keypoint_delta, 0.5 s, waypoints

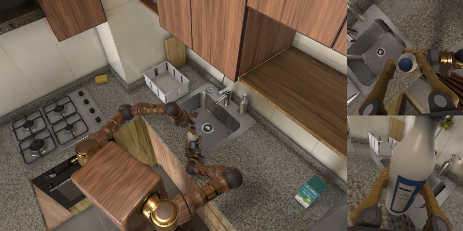R 5 1256 810, 6 12 99, 100 1 -7, 66. L 7 1134 803, 49 87 4, 9 0 -100, 50. Camera 2272, -7 78 62, 100 9 0

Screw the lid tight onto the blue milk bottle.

R500500500509500499492500500 L541495494465524536370532485
